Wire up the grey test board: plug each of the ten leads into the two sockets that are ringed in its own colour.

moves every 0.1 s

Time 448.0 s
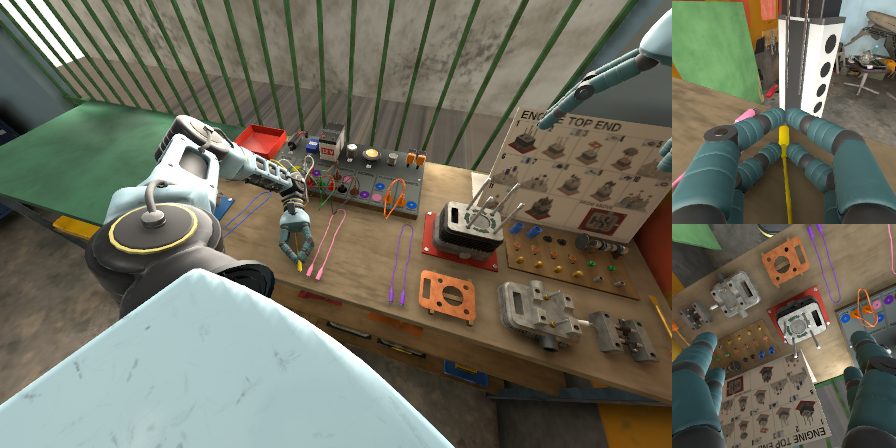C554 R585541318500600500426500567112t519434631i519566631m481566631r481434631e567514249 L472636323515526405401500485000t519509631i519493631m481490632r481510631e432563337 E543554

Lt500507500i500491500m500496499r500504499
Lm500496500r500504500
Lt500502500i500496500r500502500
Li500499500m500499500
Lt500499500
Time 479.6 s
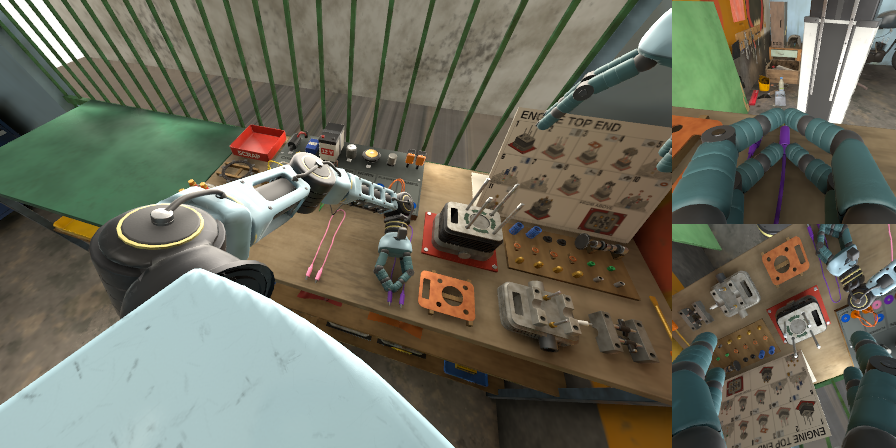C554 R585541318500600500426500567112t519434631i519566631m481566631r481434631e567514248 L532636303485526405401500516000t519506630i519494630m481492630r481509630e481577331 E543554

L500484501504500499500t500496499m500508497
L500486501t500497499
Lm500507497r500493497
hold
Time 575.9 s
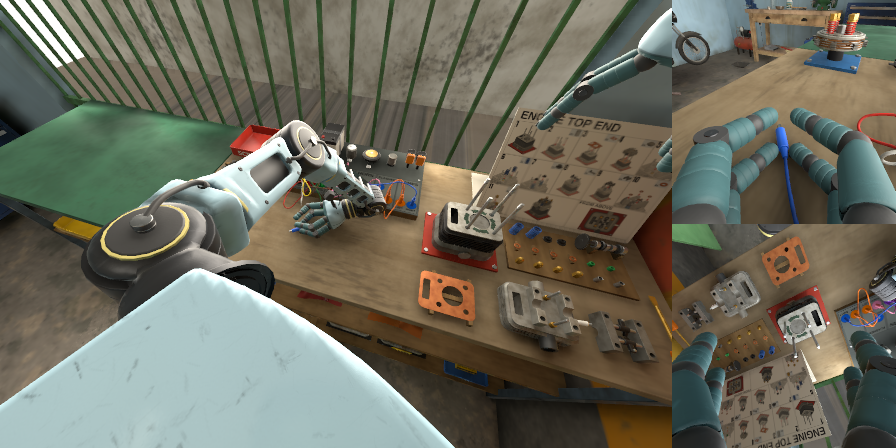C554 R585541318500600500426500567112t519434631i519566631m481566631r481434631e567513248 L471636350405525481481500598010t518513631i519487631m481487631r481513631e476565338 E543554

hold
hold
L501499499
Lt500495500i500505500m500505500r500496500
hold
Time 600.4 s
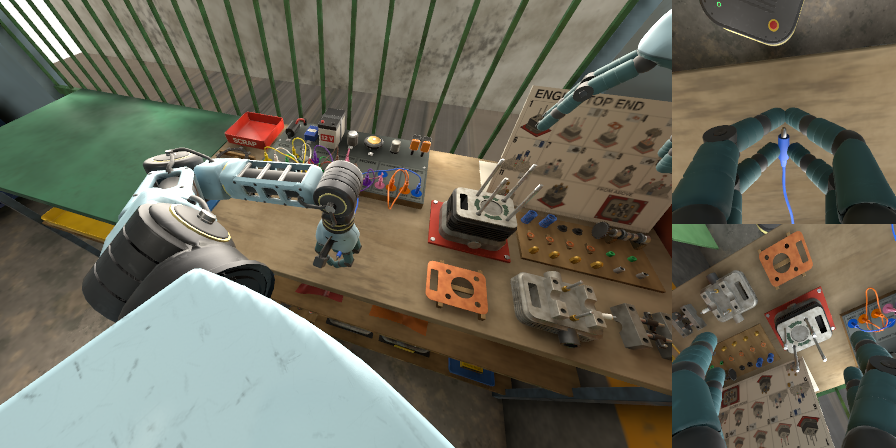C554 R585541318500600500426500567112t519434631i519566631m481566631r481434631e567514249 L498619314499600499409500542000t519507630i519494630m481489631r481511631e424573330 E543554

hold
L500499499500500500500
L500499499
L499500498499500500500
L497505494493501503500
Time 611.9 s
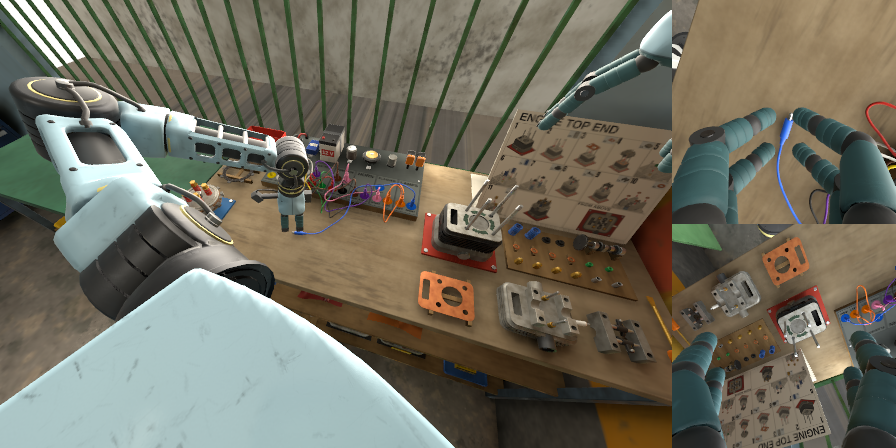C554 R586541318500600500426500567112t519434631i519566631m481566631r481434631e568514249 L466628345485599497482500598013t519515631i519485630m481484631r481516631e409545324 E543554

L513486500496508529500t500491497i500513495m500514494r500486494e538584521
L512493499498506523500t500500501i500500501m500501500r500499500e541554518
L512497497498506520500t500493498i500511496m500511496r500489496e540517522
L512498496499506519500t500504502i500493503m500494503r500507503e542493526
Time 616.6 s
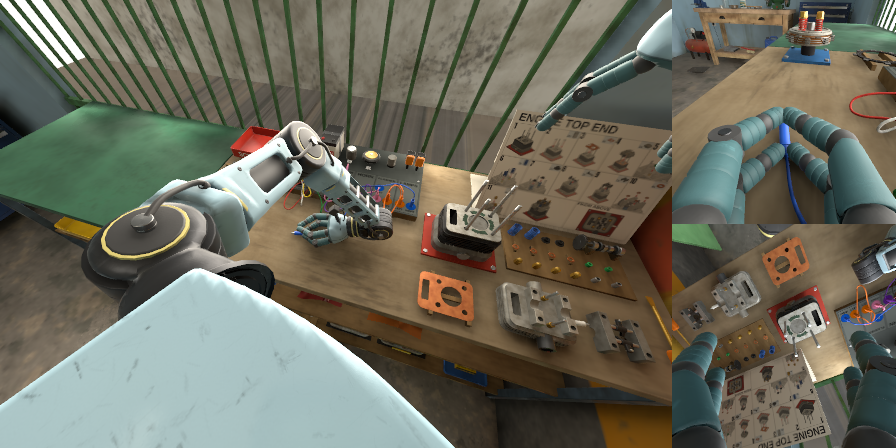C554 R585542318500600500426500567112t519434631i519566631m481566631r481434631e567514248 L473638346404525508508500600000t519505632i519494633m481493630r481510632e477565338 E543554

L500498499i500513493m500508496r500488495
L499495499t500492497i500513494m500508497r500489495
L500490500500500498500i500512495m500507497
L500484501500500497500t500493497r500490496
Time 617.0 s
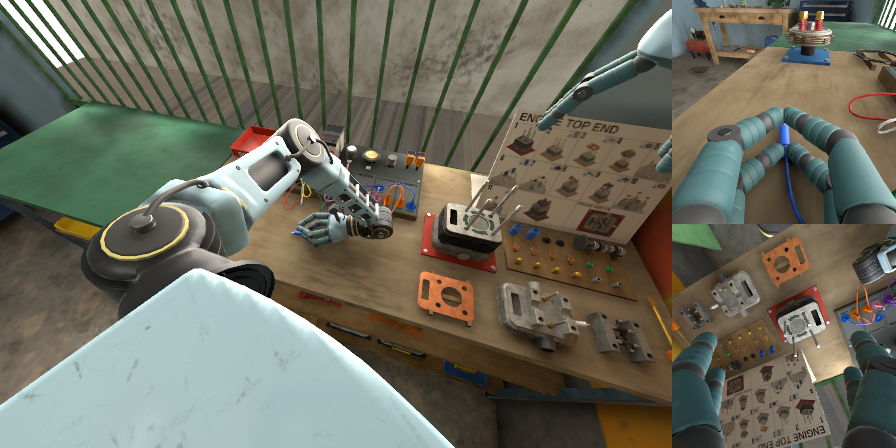C554 R585542318500600500426500567112t519434631i519566631m481566631r481434631e567513248 L473637345404526508508500600000t519505632i519494633m481492631r481510631e476564338 E543554

L500485502500500497500
L500490501500499498500
hold
L500498499
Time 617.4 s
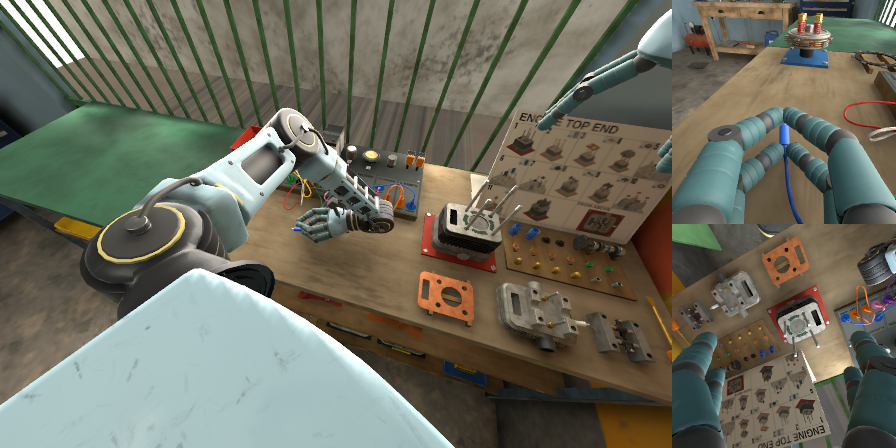C554 R585542318500600500426500567112t519434631i519566631m481566631r481434631e567513248 L474633346405529507508500600000t519505632i519494633m481492631r481510631e474561340 E543554

L500499499500500500500i500512494m500507497
hold
Lr500491496
hold
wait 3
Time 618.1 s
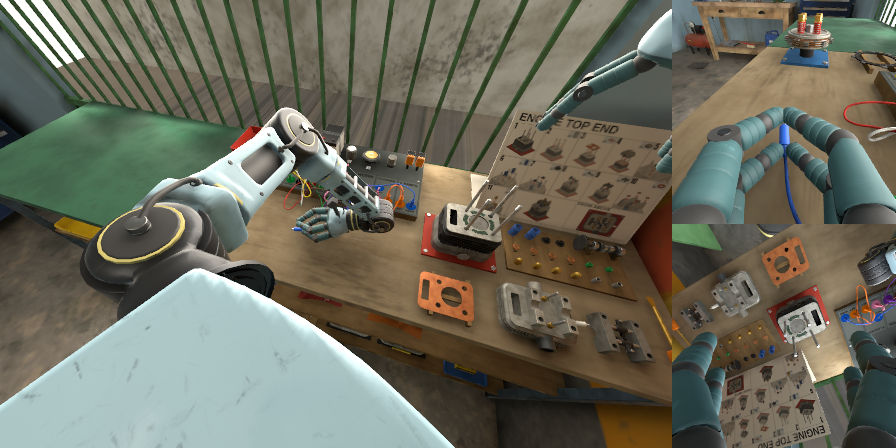C554 R585542318500600500426500567112t519434631i519566631m481566631r481434631e567513248 L474633346405529507508500600000t519505632i519494632m481492631r481509631e474561340 E543554

L504488503499499488500
L509477509499498475500
L518468517498497465500
L525466523498496463500
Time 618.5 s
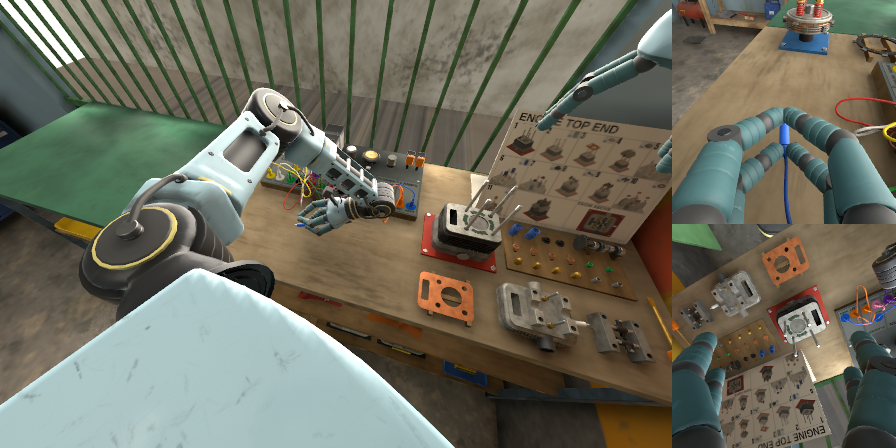C554 R585542318500600500426500567112t519434631i519566631m481566631r481434631e567513248 L475629348411545506507500600000t519505632i519494632m481492631r481509631e464552342 E543554

L534467528499495464500
L540468532499494465500
L544471534500493466500
L545474535501493466500e486487498
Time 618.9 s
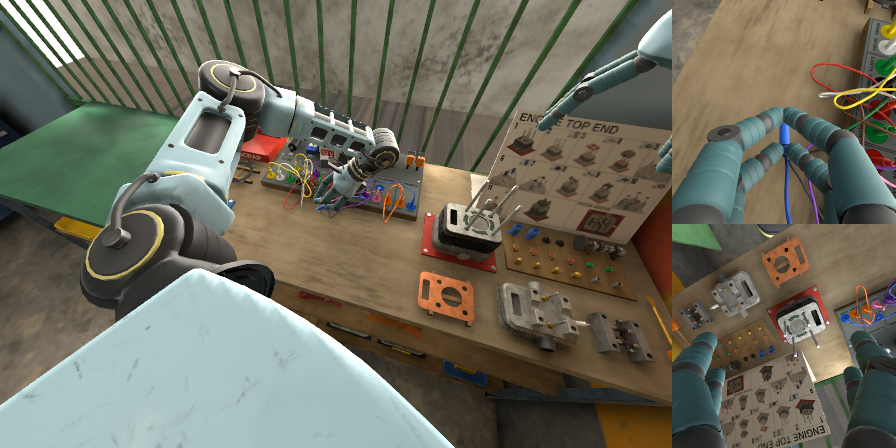C554 R585542318500600500426500567112t519434631i519566631m481566631r481434631e568513248 L490618360441581499499500600000t519505632i519494632m481492631r481509631e454544343 E543554

L546478535502493465500e488490498
L547482535502494464500
L547487536503493464500
L548492536504493465500
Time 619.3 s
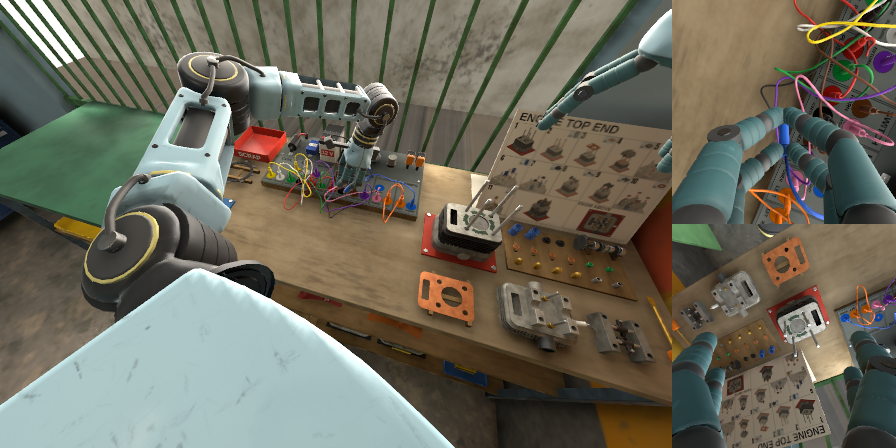C554 R585541318500600500426500567112t519434631i519566631m481566631r481434631e567513248 L504613370473596497493501600000t519505632i519494632m481492631r481509631e450541342 E543554

L549497535505493465500
L549500534505493466500
L543502530505494469500
L535502524505495475500
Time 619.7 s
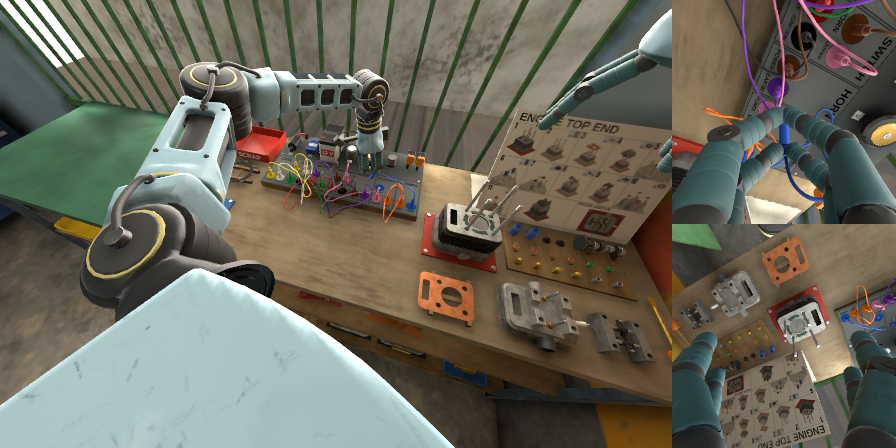C554 R585541318500600500426500567112t519434631i519566631m481566631r481434631e567513248 L521612383512599501485501599000t519505632i519494632m481492631r481509631e450545342 E543554

L522502514504497484500
L511501506
L503501500501499497500
hold
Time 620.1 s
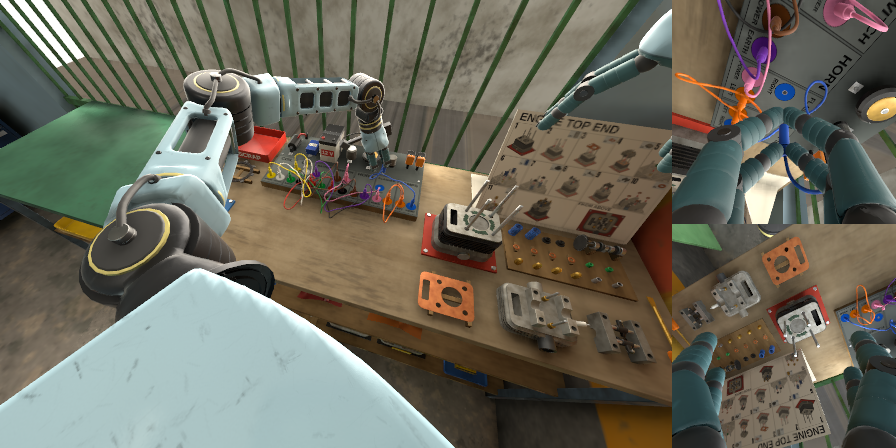C554 R585541318500600500426500567112t519434631i519566631m481566631r481434631e567513248 L529612388529595505481500598000t519505632i519494632m481492631r481509631e450547342 E543554

L500500498
hold
hold
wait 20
L497519497
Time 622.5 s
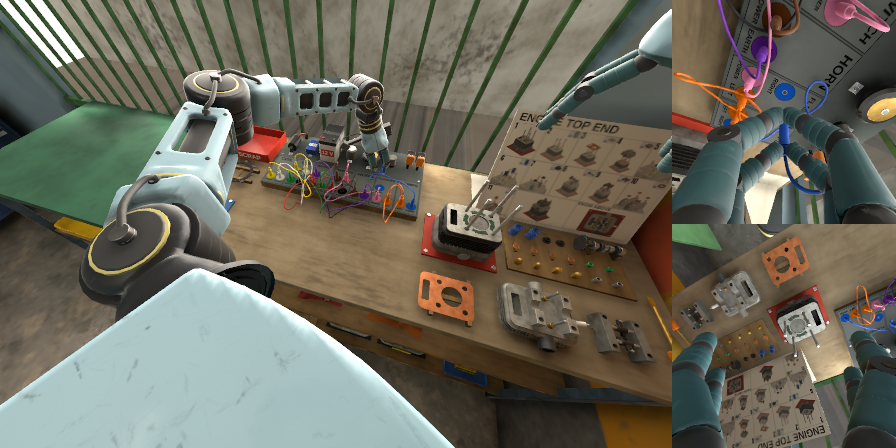C554 R585541318500600500426500567112t519434631i519566631m481566631r481434631e567513248 L529612388530595506481500598000t519505632i519494632m481492631r481509631e450547342 E543554

L495538497
L496543497501500500500
L500532498
L501516499
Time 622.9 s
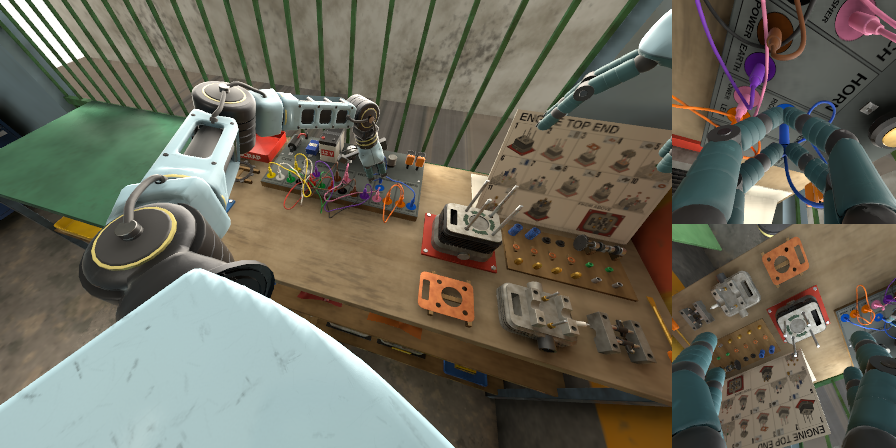C554 R585541318500600500426500567112t519434631i519566631m481566631r481434631e567513248 L528623388530595506481500598000t519505632i519494632m481492631r481509631e450551342 E543554

hold
L500501498
hold
hold
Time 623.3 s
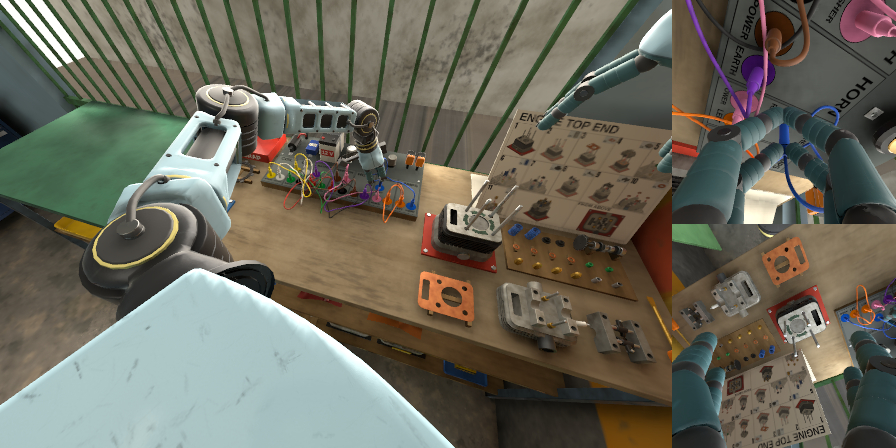C554 R585541318500600500426500567112t519434631i519566631m481566631r481434631e567513248 L528626388530595507481499598000t519505632i519494632m481492631r481509631e451552342 E543554

L500499499
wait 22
L500501499
L500504499
L500507499
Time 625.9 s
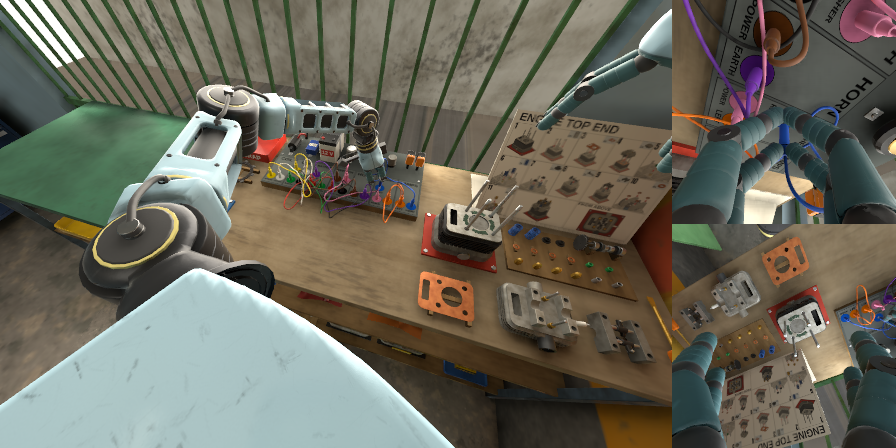C554 R585541318500600500426500567112t519434631i519566631m481566631r481434631e567513248 L528627388530595506481499598000t519505632i519494632m481492631r481509631e451552342 E543554

L499508497500500503500
L499506497499500507500i500511495
L499504499498500513500
L500503502497500517500
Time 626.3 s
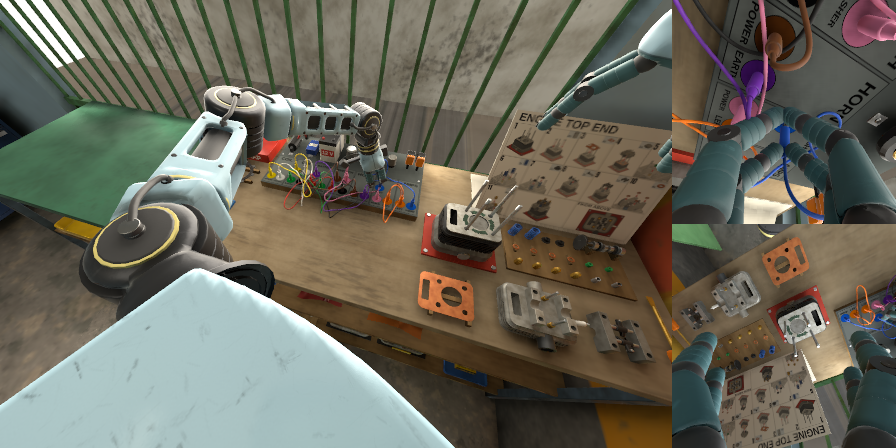C554 R585541318500600500426500567112t519434631i519566631m481566631r481434631e568514249 L528628388524597506481499598000t519505632i519494632m481492631r481509631e455553343 E543554

L502502503497500520500
L504501501497500520500
L503501499498500515500
hold
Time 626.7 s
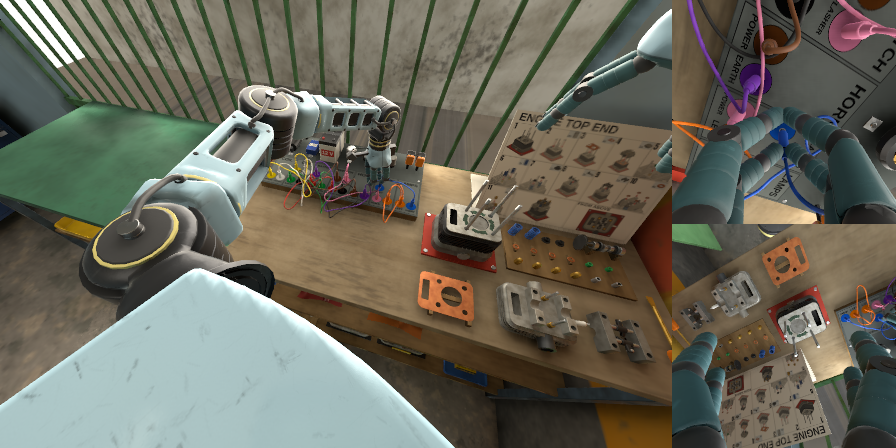C554 R585542318500600500426500567112t519434631i519566631m481566631r481434631e567514249 L529628389504600502481499598000t519505632i519494632m481492630r481509631e468553342 E543554

hold
hold
Lt500496497i500508496m500505498r500494498
L499503498
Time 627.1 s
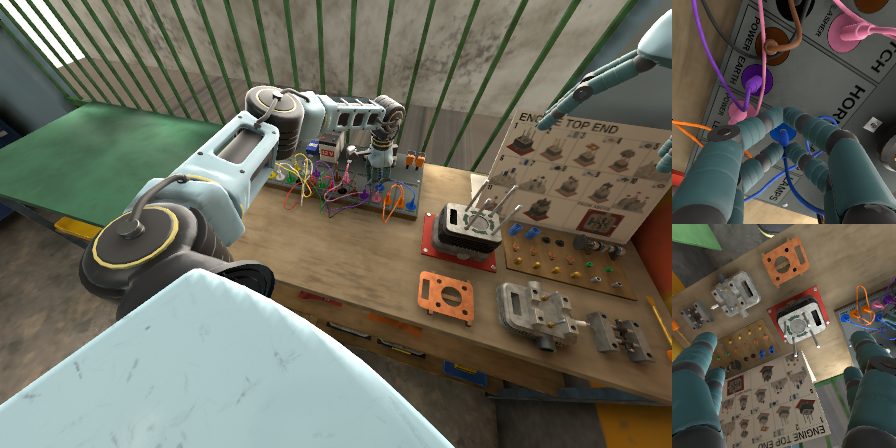C554 R585541318500600500426500567112t519434631i519566631m481566631r481434631e567514249 L529628389502600502481498598000t519505632i519494632m481492630r481509631e470553342 E543554

L499503498499500502500t500496498
L499504498499500504500i500507496
L499506499499500507500i500507497m500505499
L500509499499500508500t500496498
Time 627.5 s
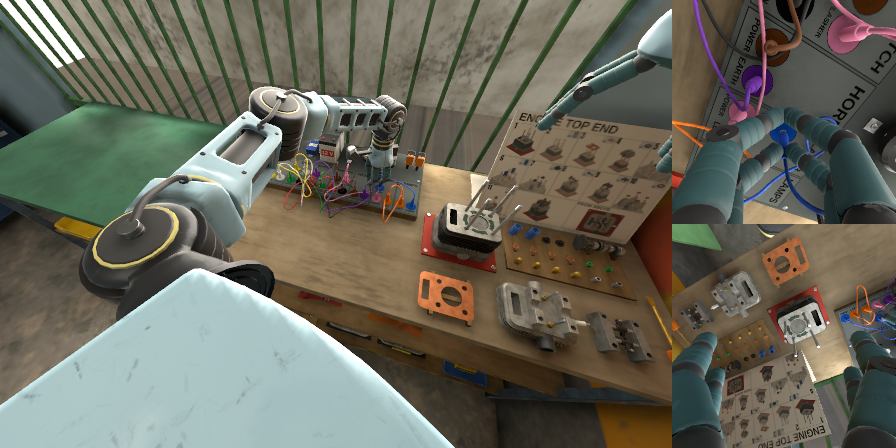C554 R585541318500600500426500567112t519434631i519566631m481566631r481434631e567514249 L529628389500600501481499598000t519506631i519494632m481492630r481509631e472553341 E543554

L500512499498500508500i500507497
L500514499i500506497
L499515499t500497498
L498515499m500505499
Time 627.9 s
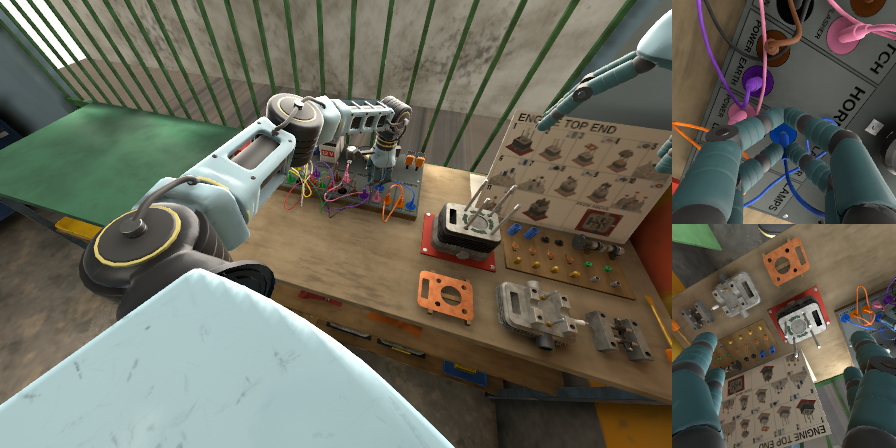C554 R585541318500600500426500567112t519434631i519566631m481566631r481434631e567514250 L529629390494600500481499598000t519506631i519494632m481492630r481509630e478555341 E543554

hold
hold
Lt500494497i500509495m500509497r500490497
Li500510495
Lt500493498
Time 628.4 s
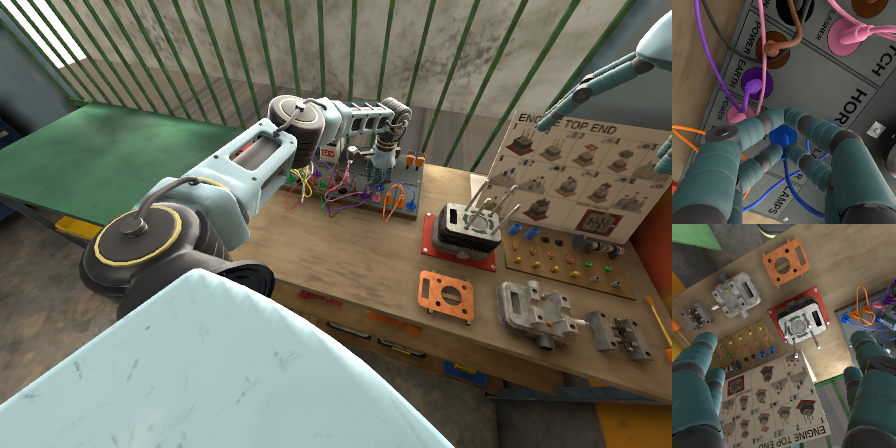C554 R586542319500600500426500567112t519434631i519566631m481566631r481434631e568514250 L530629390494600500481499598000t519506630i519494631m481492630r481509630e479555341 E543554

L499506499i500510496
L499498497i500511496
L499494497
L499494497t500493497
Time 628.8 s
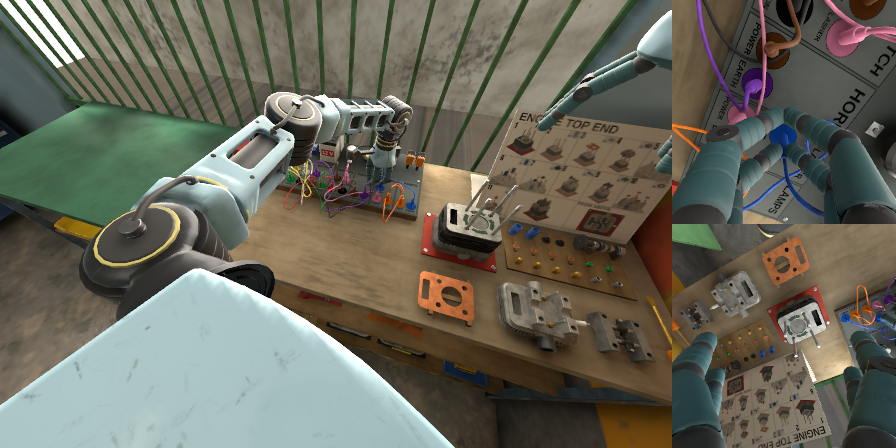C554 R585542318500600500426500567112t519434631i519566631m481566631r481434631e567514248 L529628389493600500481499598000t519505631i519494632m481491631r481509631e477554339 E543554

Lm500509497
L500496496t500492497i500513494m500510496r500490496
Lt500491497i500514494m500511496r500490496
hold
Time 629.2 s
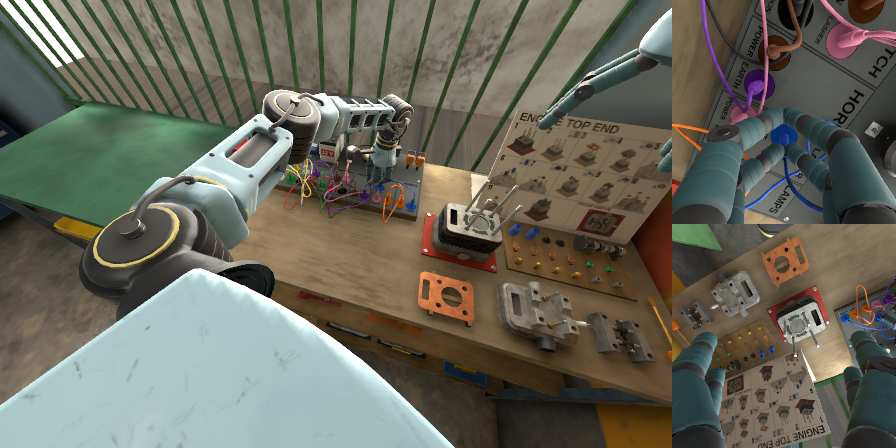C554 R585541318500600500426500567112t519434631i519566631m481566631r481434631e567513248 L529628388492600499481499598000t519505632i519494632m481493631r481508631e476554340 E543554

Lm500509496
Lt500497498i500508496m500504498r500494497
L501498498t500506499i500497498m500496500r500503499
Lt500511500i500490499m500490501r500508500
Lt500510499i500490499m500490500r500509500
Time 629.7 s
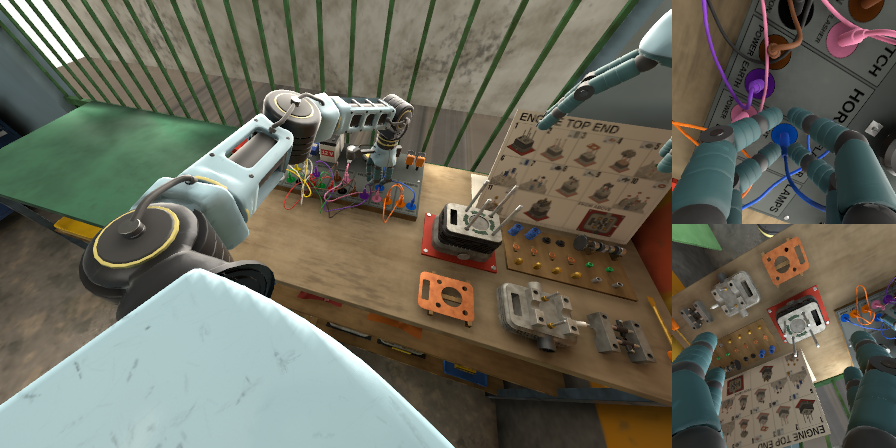C554 R585541318500600500426500567112t519434631i519566631m481566631r481434631e567513248 L529628388492600499481499598008t519513631i519489631m481488631r481513631e476553340 E543554

Lt500507500i500492500
Lm500497500r500503500
hold
hold
L499497498
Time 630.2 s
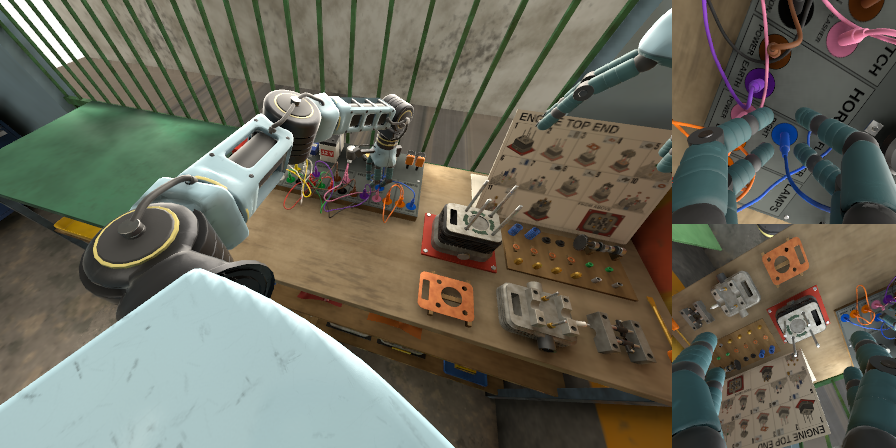C554 R585541318500600500426500567112t519434631i519566631m481566631r481434631e567513248 L529628388492600499481499598018t519517631i519483631m481483631r481517631e476553340 E543554

L499495498
L499488498
L499480498
L497464497500498500500
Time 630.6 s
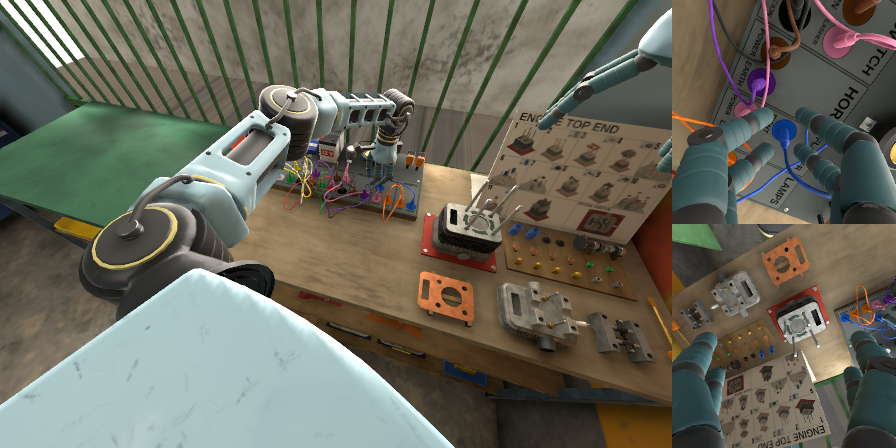C554 R585541318500600500426500567112t519434631i519566631m481566631r481434631e567513248 L529625388492600500481499598018t519517631i519483631m481483631r481517631e475552340 E543554

L493451495499496499500t500506500i500494500m500494500r500506500e486473503
L482446488500490497500t500518500i500482500m500482500r500518500e466469507
L470450481500483496500t500519500i500480500m500480500r500520500e447469505
L458458475501476494500e430476502
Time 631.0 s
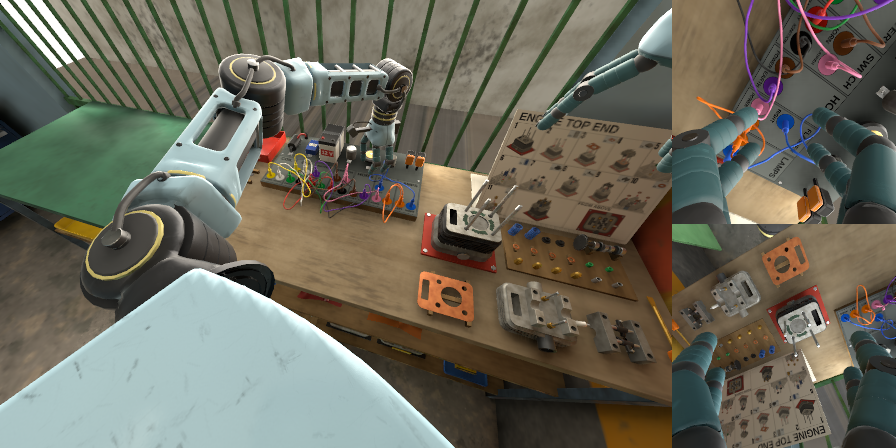C554 R585541318500600500426500567112t519434631i519566631m481566631r481434631e567513248 L522607385496600500469499595051t519534631i519467631m481467631r481533631e464542342 E543554

L452465471502472493500e426485497
L449470468503470493500
L449471467503469493500
L449471467504469494500
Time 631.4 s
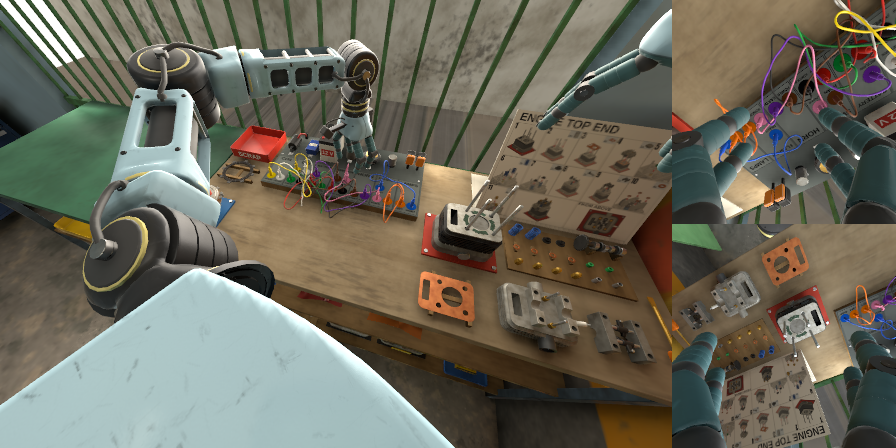C554 R585541318500600500426500567112t519434631i519566631m481566631r481434631e567514248 L506596375504600504438499579059t519537631i519462631m481462631r481538631e438538339 E543554

L450472468504469494500
L455475472504472496500
L463480477503477497500
L477487485502485499500
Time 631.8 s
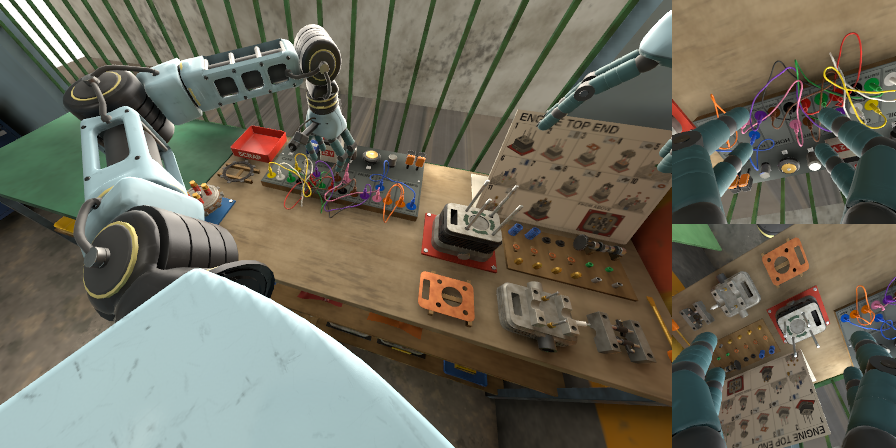C554 R585541318500600500426500567112t519434631i519566631m481566631r481434631e568514248 L493589367508599511419500558059t519537631i519462631m481462631r481538631e419543331 E543554

L489494492
hold
hold
hold
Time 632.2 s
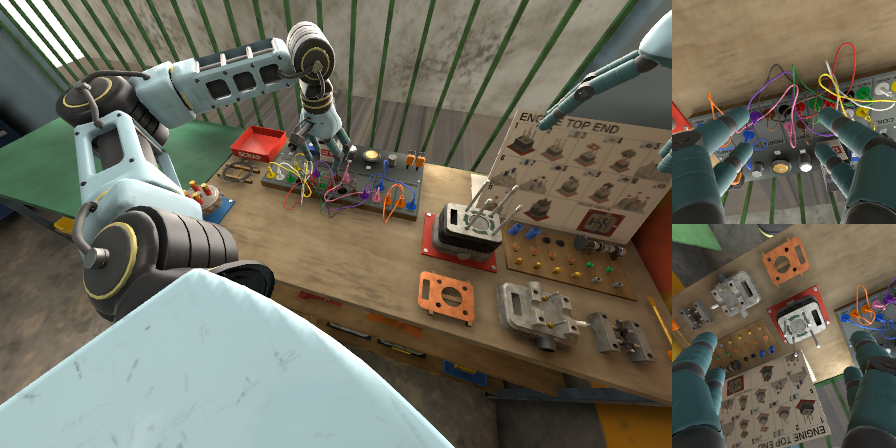C554 R585542318500600500426500567112t519434631i519566631m481566631r481434631e567514248 L490587366507599512415500553059t519537631i519462631m481462631r481538631e416544329 E543554

hold
hold
hold
hold
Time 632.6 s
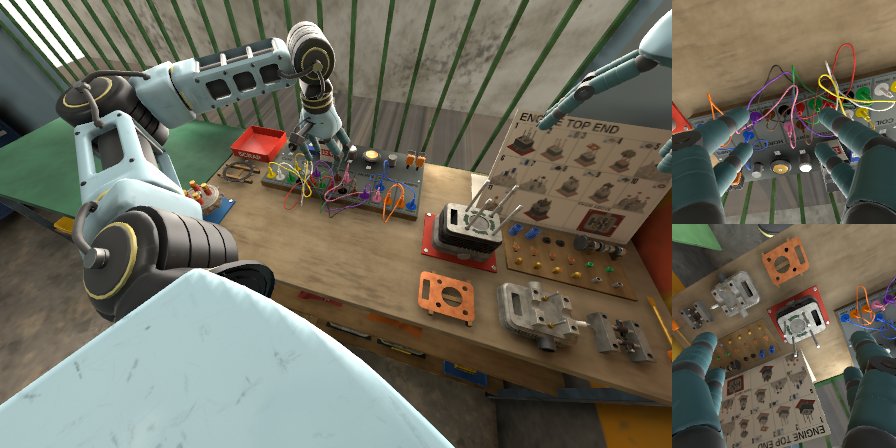C554 R585541318500600500426500567112t519434631i519566631m481566631r481434631e568514248 L490587366507599512415500553059t519537631i519462631m481462631r481538631e417544330 E543554

hold
hold
hold
hold
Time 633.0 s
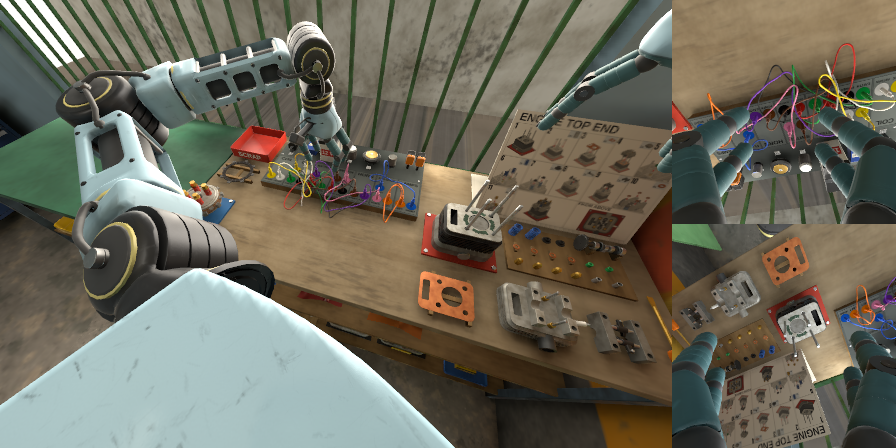C554 R585541318500600500426500567112t519434631i519566631m481566631r481434631e568514248 L490587366507599512415500553059t519537631i519462631m481462631r481538631e417544330 E543554

done
